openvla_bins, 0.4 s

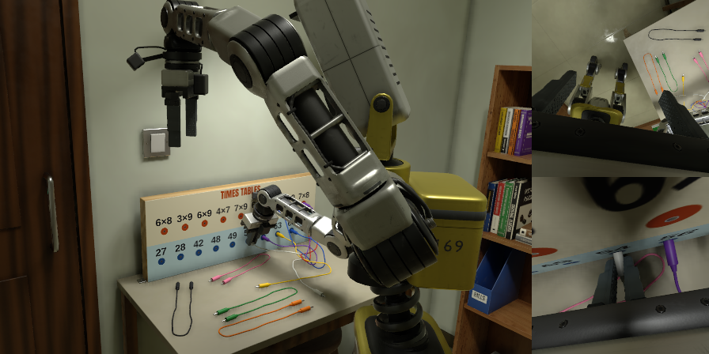R -48 216 1564, -29 75 59, 82 -12 56, 11. L -155 -79 871, -3 97 25, 9 -25 97, 110. Base. Camera 668, 3 -97 -25

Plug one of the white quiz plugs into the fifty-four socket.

128 127 128 128 128 128 59 128 128 128 128 128 128 255 128 128 128
